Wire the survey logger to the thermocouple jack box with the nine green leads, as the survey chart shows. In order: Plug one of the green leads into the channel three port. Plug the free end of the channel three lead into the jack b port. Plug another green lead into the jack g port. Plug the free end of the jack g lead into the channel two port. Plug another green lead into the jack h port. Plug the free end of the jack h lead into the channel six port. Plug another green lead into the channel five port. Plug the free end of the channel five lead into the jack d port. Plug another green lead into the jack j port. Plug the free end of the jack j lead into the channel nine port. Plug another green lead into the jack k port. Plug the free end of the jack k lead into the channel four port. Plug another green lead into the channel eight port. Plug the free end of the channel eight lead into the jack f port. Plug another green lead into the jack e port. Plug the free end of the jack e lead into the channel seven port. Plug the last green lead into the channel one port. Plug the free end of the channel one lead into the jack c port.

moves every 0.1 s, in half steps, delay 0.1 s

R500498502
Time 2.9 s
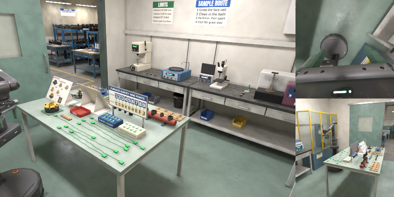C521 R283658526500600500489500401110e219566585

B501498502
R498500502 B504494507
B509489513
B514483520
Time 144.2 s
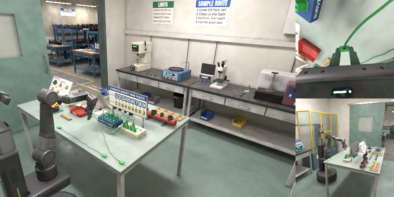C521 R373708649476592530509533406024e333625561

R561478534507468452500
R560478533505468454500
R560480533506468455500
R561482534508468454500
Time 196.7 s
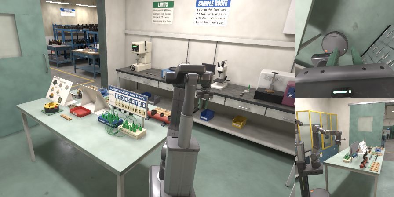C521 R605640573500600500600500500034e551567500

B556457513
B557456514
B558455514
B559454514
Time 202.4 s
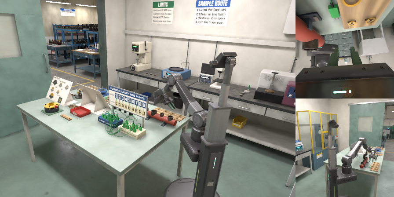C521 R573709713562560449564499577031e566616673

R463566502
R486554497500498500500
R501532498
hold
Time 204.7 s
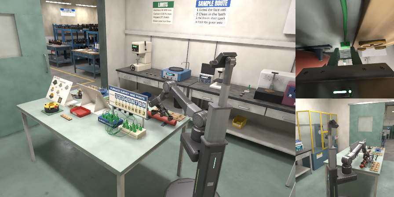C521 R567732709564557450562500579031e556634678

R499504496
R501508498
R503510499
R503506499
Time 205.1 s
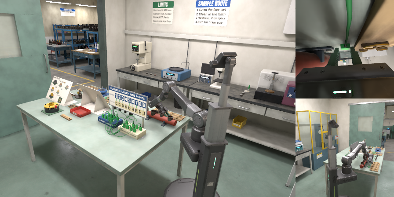C521 R567734709564557449562500579031e555635678

hold
hold
R503498499500500500469
hold
hold
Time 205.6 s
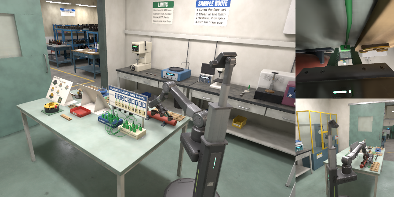C521 R567734709564557449562500579030e555636678

hold
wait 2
R500482500
R495450503
R489418507506502506500
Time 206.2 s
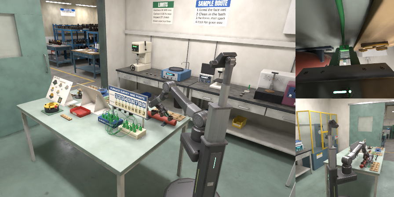C521 R567732709564557449562500579024e555635678

R484396509516502516500
R484388511523504527500
R484394511531504534500
R485400512536506537500
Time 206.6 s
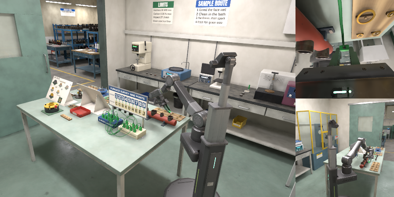C521 R563711712554572456564499577024e560617671

R484402511539506541500
R484404511539504541500
R484406511537504540500
R483406513537506540500
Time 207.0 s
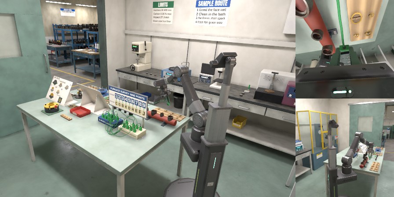C521 R559690714529593479567496574024e574593655

R485404514537506540500
R485404512539504541500
R484406509539504541500
R484406509537506540500
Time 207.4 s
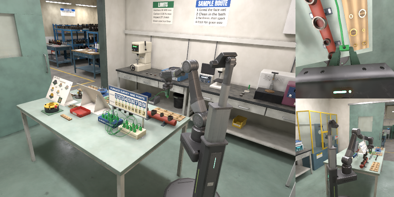C521 R555670717499600506571496570024e588578637

R484404511537506540500
R483398513537504540500
R481390513536504537500
R478382514528504529500
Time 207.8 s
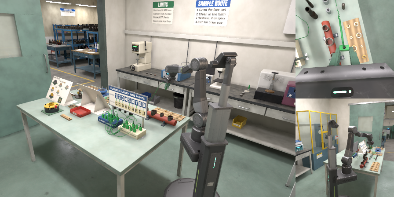C521 R551649720472590533574499567024e601570620

R476376515518502516500
R475374517508502507500
R475376517501506503500
R477376518499510502500
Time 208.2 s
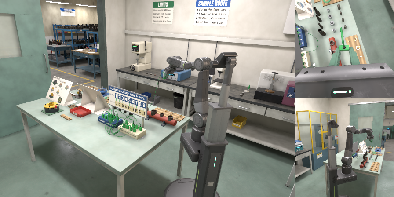C521 R546623724463582544576499565024e605568613

R477376518500512500500
R478374516502516501500
R476376515502520501500
R480378515500522500500
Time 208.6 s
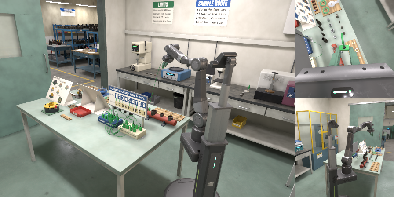C521 R541596727468582547583500556024e600569618

R487382515500524500500
R508388509502526501500
R544400496502528501500
R582420483500530500500
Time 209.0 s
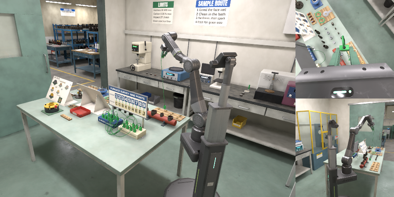C521 R540571730477582552592500540024e589575630

R611452472500530500500
R626480464500530500500
R634494460500532500500
R631500462500532500500
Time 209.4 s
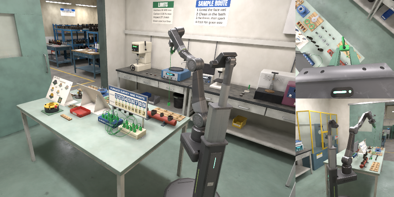C521 R564563724489582556598500519024e595572626

R627502462500530500500
R627502460501530498500
R629500461501530498500
R628500463498530499500
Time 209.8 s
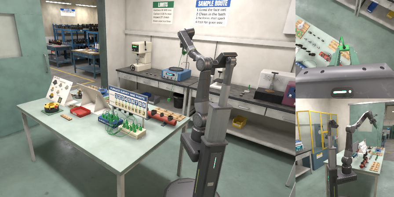C521 R591563716502582558600500496024e608567611

R628502463498532499500
R628502463501532498500
R627502462501530498500
R627500462501530498500
